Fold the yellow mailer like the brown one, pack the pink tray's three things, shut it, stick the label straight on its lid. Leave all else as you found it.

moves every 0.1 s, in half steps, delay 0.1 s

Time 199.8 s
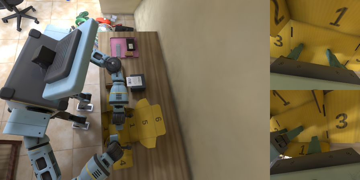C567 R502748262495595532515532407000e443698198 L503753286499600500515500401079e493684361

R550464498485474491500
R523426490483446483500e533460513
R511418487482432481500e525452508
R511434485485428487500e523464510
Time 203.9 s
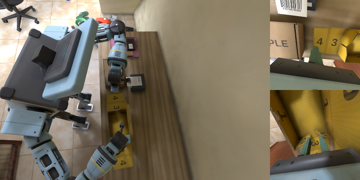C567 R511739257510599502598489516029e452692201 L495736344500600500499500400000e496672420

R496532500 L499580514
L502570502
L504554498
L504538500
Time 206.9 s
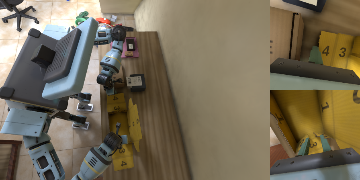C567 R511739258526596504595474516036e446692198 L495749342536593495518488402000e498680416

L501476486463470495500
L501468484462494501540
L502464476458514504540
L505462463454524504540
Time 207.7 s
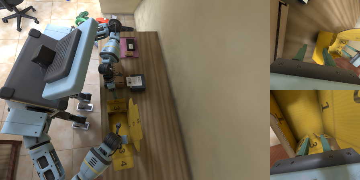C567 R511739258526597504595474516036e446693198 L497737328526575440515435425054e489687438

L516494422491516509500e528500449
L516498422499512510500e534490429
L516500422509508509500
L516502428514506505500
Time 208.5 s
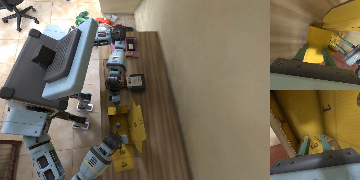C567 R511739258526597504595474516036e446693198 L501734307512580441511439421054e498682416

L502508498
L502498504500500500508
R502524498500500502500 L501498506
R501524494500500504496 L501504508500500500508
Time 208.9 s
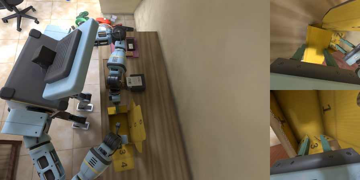C567 R511739258526597504595474516036e446693198 L501734308512580441511440421062e498681417

R501524490500500504500 L501508508
R501524490500500504500 L502510504
R501524488499502506500 L504514496
R499522490499500508500 L505516490
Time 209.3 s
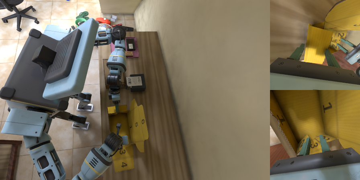C567 R512739256523597503596477515031e447693198 L500735309512580441511440421070e498682418

L505514486e503502488
R496520494500500502497 L505512486e503502488
Le501504494
hold
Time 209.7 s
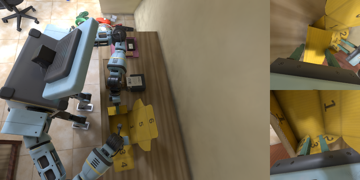C567 R512739256521598503596478515027e447693198 L501737306512579440511439421070e498683416

hold
hold
L502506498
hold
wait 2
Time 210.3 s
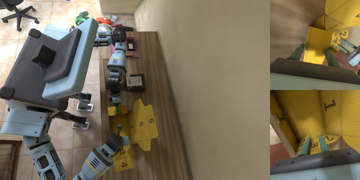C567 R512740256521598503596478515027e447693198 L501737306512579440511439421070e498683415

R496504494
R495486492500500502533
R497468488500500502500
R499456484499498508540
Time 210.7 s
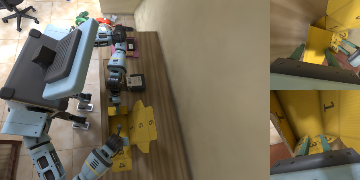C567 R511736254520598503597480515050e446691198 L501737306512579440511439421070e498683415

R502466478496498524540
R508480475495498539537
R507490483496498528500e534484519
Re513490507
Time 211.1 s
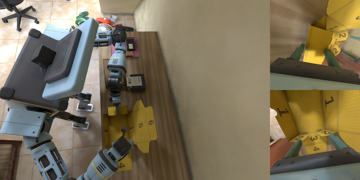C567 R512731250500600501598500517102e453688202 L501737306512579440511439421070e498684415

hold
R500502500500500500500
hold
R498506494500502500500
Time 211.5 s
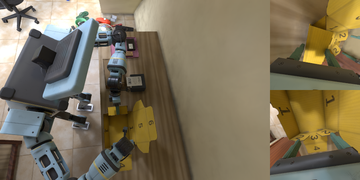C567 R512731250499600500598500517102e453688202 L501737306512579440511439421070e498684415

R491514485500508500497
R489522483500510500500
R495526492
R500522498500500500481
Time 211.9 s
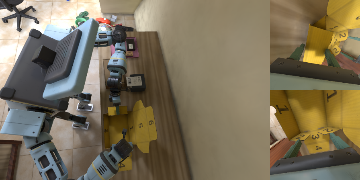C567 R510734247500600500599500512098e450689200 L501737306512579440511439421070e498684415

R500516500
R500516500500500498477
R502518500
R502518502500500498482
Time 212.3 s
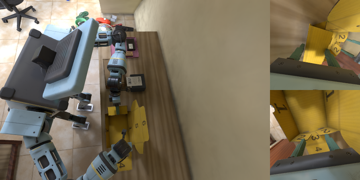C567 R510736247502600501599498513061e449690199 L501738306512580441511440421070e498684415

R501520506
R499520512500498498490
R498524518500498496500
R500524520500500496497
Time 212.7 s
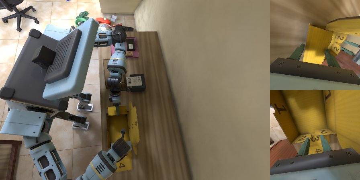C567 R510737249506600501599494513036e449691199 L501737306512580441511440421070e498684415

R498526520500500498500
R497528516500500498500
R499532508500500500500
R498530500500500502500
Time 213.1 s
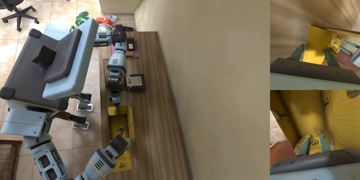C567 R510739253510600501599490513032e449692200 L501737306512580441511440421070e498684415

hold
R498526494
L502502498
hold
R499524494498500498504
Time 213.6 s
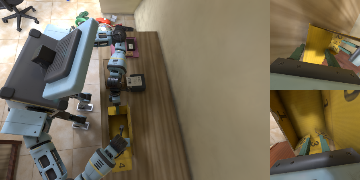C567 R510739253510599502599489513032e449692200 L501737306512580441511440421070e498684415

R501522494499500488500
R501520492499502488500 L503502494500502502492
R499522490500502496500 L507500487498506502500
R499522490 L510500479498506502485e503496488
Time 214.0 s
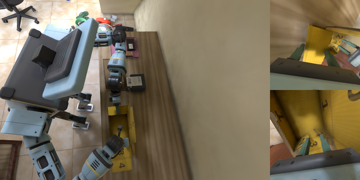C567 R511739253519598503597480513034e446692198 L501737305510579440510439421062e498684415

R499522490 L510500475498502498500e504494480
R499522490 L506500477
L503502488500500498500
L503502494
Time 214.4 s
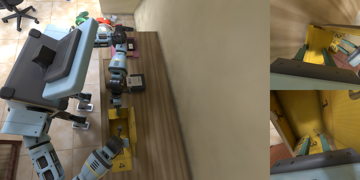C567 R511739253519598503597480513034e446692198 L502737302510579439508438422054e499683412

hold
hold
R499522494498500500500 L510506481523498492493
R499522494498500498500 L517510468547496482500
R498522494500502498500 L520514470556494471500
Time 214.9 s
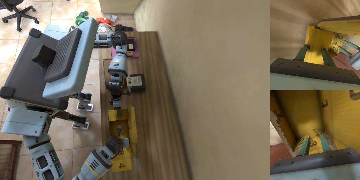C567 R511739253521598503597479513035e445692197 L504738299516587453506452413048e500678400

L521522490557488463500e489438370
L524538500557484461500
R502524500 L526544502551482462500
L523540506543482464500
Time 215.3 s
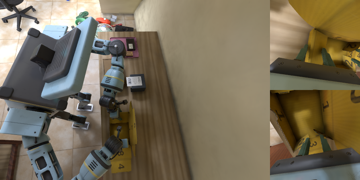C567 R511739252521598503597478512035e444691197 L508744298544590492507488401047e497669374

R502522500500500502503 L519534510534484469484
R500518500501500506500 L512522519524486480500e486524455
R500514498499500512500 L504510526517490491482e497522484
R498514498 L502502522512492499500e500510496
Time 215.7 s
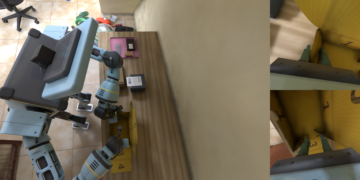C567 R511739253517598503598482513037e446692198 L510748300557581512515504401028e493672363

L502504524510492501490e500504498
L502506518510494501490e500504500
L503506512
hold
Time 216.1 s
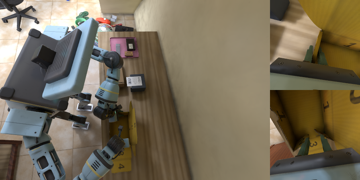C567 R511739253517598503598483513037e446692198 L510747303558580516517508402016e494672363

L503508508
L503514508
L503522510
L503530510
L501538510
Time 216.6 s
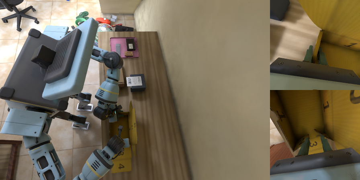C567 R511739253517598503598483513037e446692198 L510748303558580516517508402017e494674363

L501540508
L503544508
L503542508504496500500
L505538508
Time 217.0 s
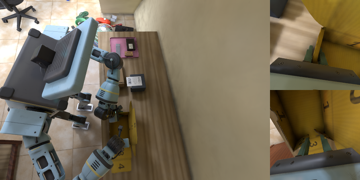C567 R511739253518598503598482513037e446692198 L510751303555582516517508402017e494676364

L505522510
L507508509
L507504507
L507504507
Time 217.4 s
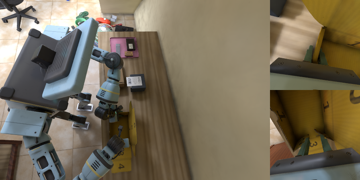C567 R511739253517598503598483513037e446692198 L509751303554583516517508402017e494676364

hold
hold
R493504491496504520500 L510504499496504494491e500490502
R491488483495510537500 L516502495489512493500e505488516
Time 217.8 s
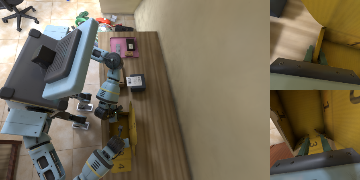C567 R511739253516599503598484512037e448691199 L510750303555582516517508402017e494674364

R499468464498534528500 L518502500494510495500
R512450449501560510462 L521504510500504494500
R520460446500576502500e496478494 L528504524504504496497
R526482454500580500500 L537504535504506496500
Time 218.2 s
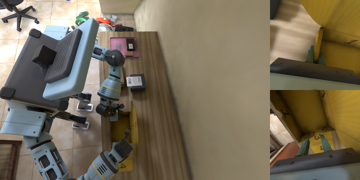C567 R511731244500600501598500480024e450688200 L513750303557582507510501401009e496673370

R531500461498582500500 L546506542502506496500
R531508461498582500500 L548506546502508496500
R526516456500582500500 L544506542502508498500e507488542
R522522450500580500500 L537506537502506498500e505488532
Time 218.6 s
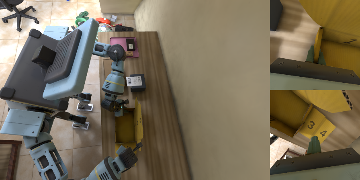C567 R518731235500600500568500427000e450688200 L522750312557582504505501400009e498671380

R515534445500574500500 L528508526502506496500e504498522
R507552443498566500500 L515514517e503506512
R505562459498544498500 L509514509e502510506
R502572480500520500500e494520499 Le500508500
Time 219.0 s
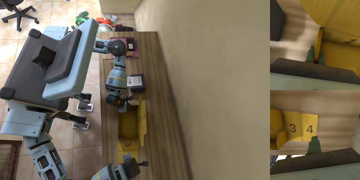C567 R520739223500600500522500403000e448692199 L526750316557582502502501400009e499671384

R501564494500506500500e494516501
R504548500e498510502
R500540502
R502526500
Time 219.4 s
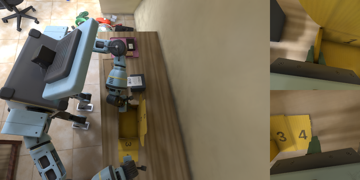C567 R520752222500600500517500401000e447694199 L526750316557582502502501400009e499671384

R502516500
hold
hold
R516508495500496500500 L504514502
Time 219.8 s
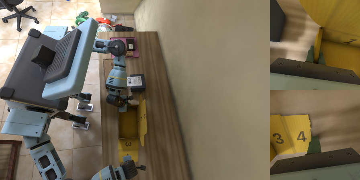C567 R520754222500600500517500402000e447695199 L526750316557582502502501400009e499671384

R525508492500492500500 L504514498
R526508504
R520508518 L504514498
R514508519500498500500
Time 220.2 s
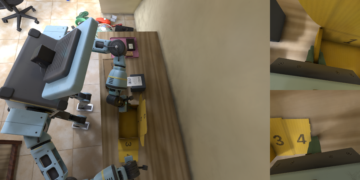C567 R524754222500600500520500402000e450695201 L526750316557582503502502400009e499671384

R509506513502498498500
R507498513507500483500
R507488515513504467500
R505482516520514456500
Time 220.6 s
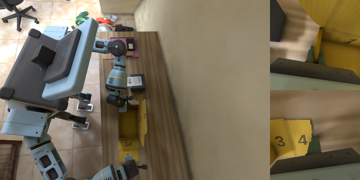C567 R524753223511599502518500402000e445695198 L527750316557582503503502400009e499671384

R502480518526526454500
R500482518531540467500
R498482520537546487500
R500478520538528501500
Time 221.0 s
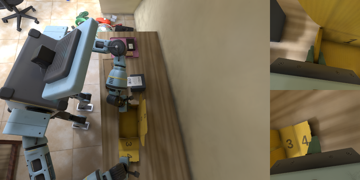C567 R524748224537592514492518402000e431694192 L527750316558582503503502400009e499671384

R498472520539504507540
R498468528541486513540
R499466540543476514540e525500508
R500470552549474514540
